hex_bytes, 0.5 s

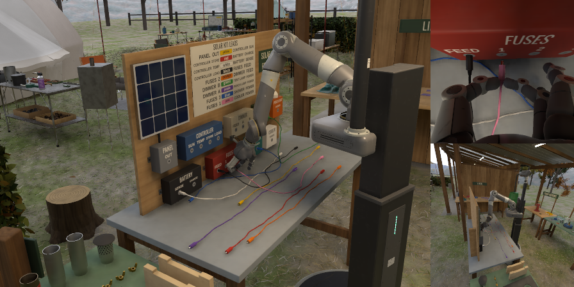R 66 801 1876, -38 86 33, 67 0 75, 5, tips 0 -16 158, 30 92 177, 0 12 161, -30 93 177. Base. Camera 851, -1 33 94, 100 4 0

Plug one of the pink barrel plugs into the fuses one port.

8387F482C7FC7EB7DEFFF80080080080080E80380080080080080F7F0800800800
